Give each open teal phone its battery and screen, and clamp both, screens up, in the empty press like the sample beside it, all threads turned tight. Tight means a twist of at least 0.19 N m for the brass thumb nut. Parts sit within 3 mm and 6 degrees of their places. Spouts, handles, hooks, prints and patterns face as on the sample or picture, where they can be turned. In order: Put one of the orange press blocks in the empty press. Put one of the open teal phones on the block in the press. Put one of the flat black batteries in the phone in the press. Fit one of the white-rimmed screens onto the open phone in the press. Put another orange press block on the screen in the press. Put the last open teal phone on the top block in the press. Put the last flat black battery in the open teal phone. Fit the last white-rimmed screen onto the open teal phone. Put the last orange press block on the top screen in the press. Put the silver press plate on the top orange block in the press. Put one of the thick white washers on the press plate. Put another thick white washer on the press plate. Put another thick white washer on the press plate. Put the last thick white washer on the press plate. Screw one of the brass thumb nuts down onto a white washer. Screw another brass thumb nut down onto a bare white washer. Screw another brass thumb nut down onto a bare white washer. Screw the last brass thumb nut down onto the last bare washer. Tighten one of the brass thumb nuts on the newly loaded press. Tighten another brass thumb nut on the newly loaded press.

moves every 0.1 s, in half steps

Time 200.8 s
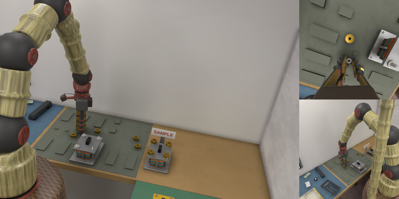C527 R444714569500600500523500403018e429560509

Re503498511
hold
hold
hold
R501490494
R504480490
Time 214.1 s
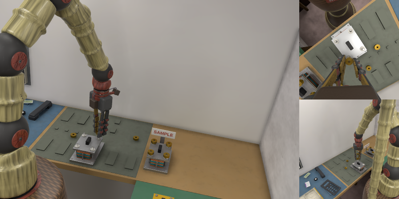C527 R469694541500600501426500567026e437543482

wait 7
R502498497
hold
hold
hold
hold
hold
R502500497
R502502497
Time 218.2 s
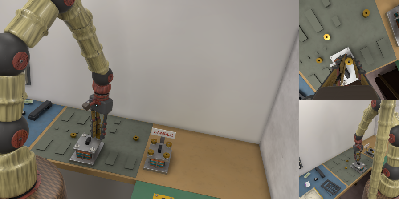C527 R469698540500600500575500434026e438545485

R501498498501614498500
R501498498500614500500
R501498498500614500500
R501498498501614498500
R501498498501614498500
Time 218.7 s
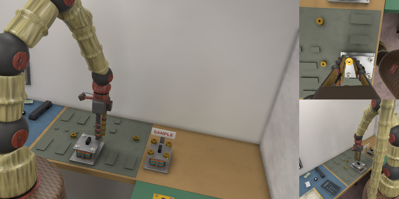C527 R469698540501600500481500402026e438545485

R501498498501614498500
R502498497501614498500
R502498497501614498500
R502498497503614499500
R502498497501614498500
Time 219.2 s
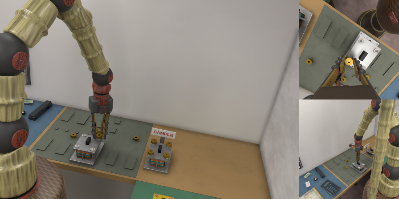C527 R469698540500600500406500467026e438545485

R502498497501610498510
R502498497500592500505
R502498497500564500500
R501498498501512498500
R499498497501464498500
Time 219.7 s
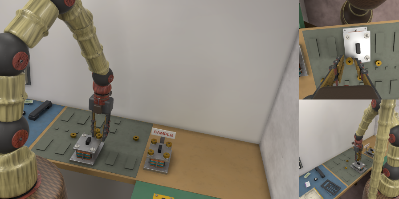C527 R469698541500600501401500517035e438546485

R498496496500424500500
R499496497500398500500
R501496498500388500500
R502498497500386500500
R502498497500386500500
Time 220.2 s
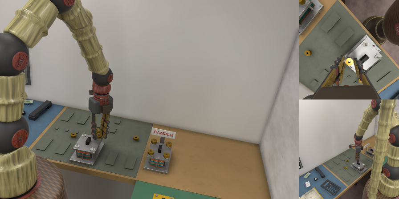C527 R469698540500600500428501430031e438546485

R499498497500386500500
R499496497500386500500
R499496497500386500500
R502498497500386500500
R502498497500386500500
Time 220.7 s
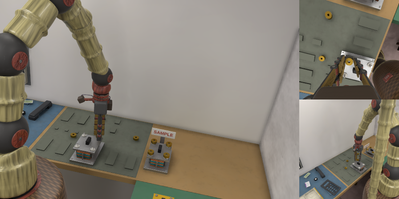C527 R469698540501600501524500403031e438546485

R501498498500386500500
R501496498500386500500
R501496498500386500500
R500496500500388500500
R500498500500388500500
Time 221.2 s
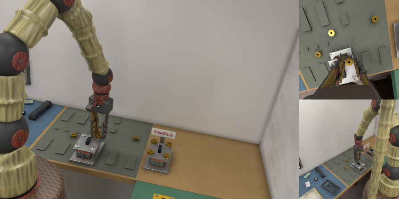C527 R469698541501600501596500471031e438546485

R499498497500386500500
R500498496500386500500
R500496496500386500500
R501496494500386500500
R503498495500386500500
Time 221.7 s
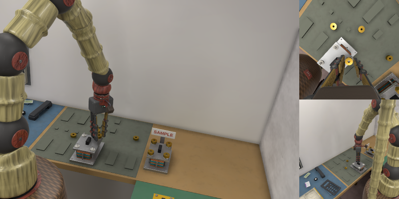C527 R469698540500600500573499568031e438546485

R502498497500386500500
R501498498500386500500
R500496500500386500500
R498496499500386500500
R499496497500386500500
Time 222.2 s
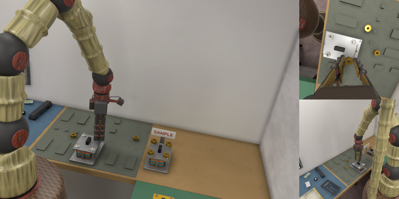C527 R469698540501600500478500598031e438546485

R499498497500390500493
R499498497500410500500
R499498497500434500500
R500496496502464501500
hold
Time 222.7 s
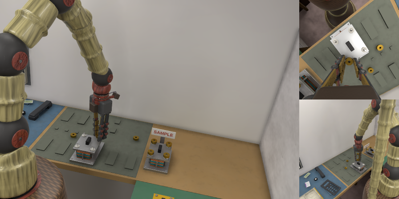C527 R469698540500600501426500567027e438546485

R501496498500498500500
hold
R502496497500500500496
hold
hold
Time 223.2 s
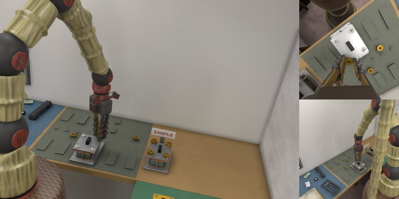C527 R469698540501600500426500567026e438546485

R502496497500524500500
R502496497500552500500
R502496497500580500500
R502496497500602500500
R502496497500614500500
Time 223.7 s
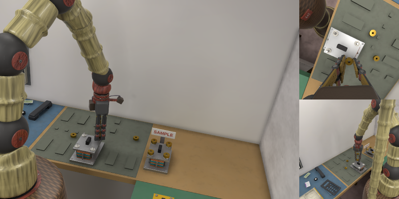C527 R469698540500600500480500598026e438546485

R502496497500616500500
R502498497500616500500
R502498497500616500500
R501498498500616500500
R501498498500614500500
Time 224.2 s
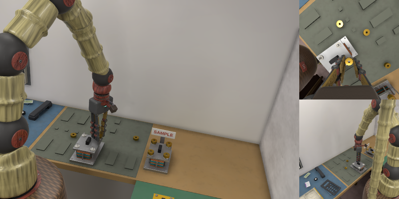C527 R469698540500600500575500567026e438546485

R501498498500614500500
R501498498500614500500
R501498498500614500500
R501498498500614500500
R501498498500614500500
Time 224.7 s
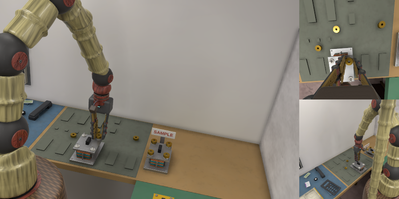C527 R469699540500600500595500470026e438546485

R501498498500614500500
R501498498500614500500
R501498498501614498500
R501498498501614498500
R501498498500614500500
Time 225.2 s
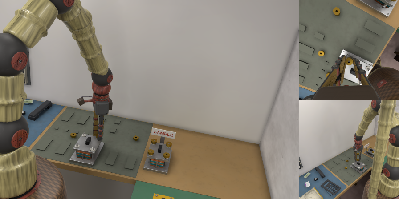C527 R469699540501600500522500402026e438546485

R501498498500614500500
R501498498500614500500
R501498498500614500500
R501498498500614500500
R501498498500614500500
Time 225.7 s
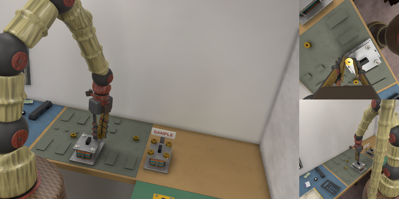C527 R469699540500600500427500432026e438546485

R502498497500614500500
R502498497500614500500
R502498497500610500510
R502498497498592499505
R502498497498564499500
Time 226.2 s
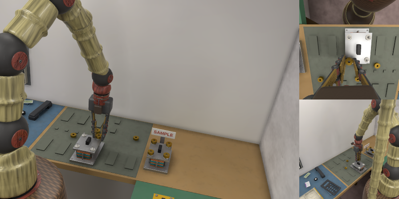C527 R469699540500600500402500518026e438546485

R502498497500512500500
R502496497500464500500
R500496496500424500500
R498496499500398500500
R499498497500388500500
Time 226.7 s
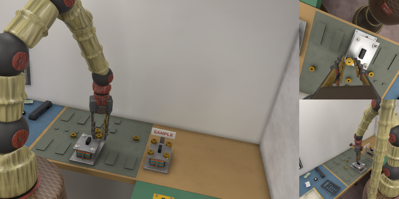C527 R469699540500600500406500466031e438546485

R501498498500386500500
R502498497502386501500
R501496498502386501500
R499496497500386500500
R499498497500386500500
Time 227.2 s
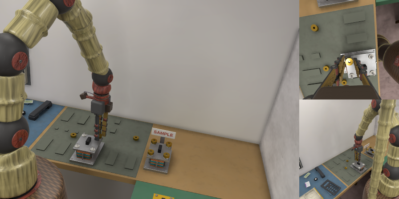C527 R469699540501600500482500402031e438546485

R499498497500386500500
R502498497500386500500
R502496497500386500500
R501496498500386500500
R500496500500386500500
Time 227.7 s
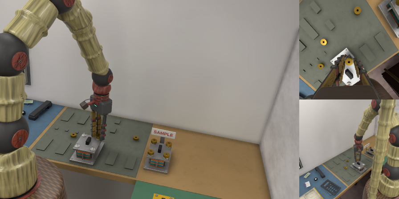C527 R469699541501600501576500435031e438546485

R500498500500386500500
R501498498500386500500
R499498497500386500500
R500496496500386500500
R500496496500386500500
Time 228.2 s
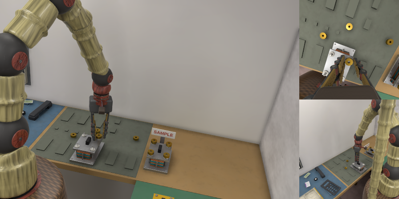C527 R469699541501600500594499533031e438546485

R503496495500386500500
R503498495500388500500
R502498497500388500500
R501498498500386500500
R500496500500386500500
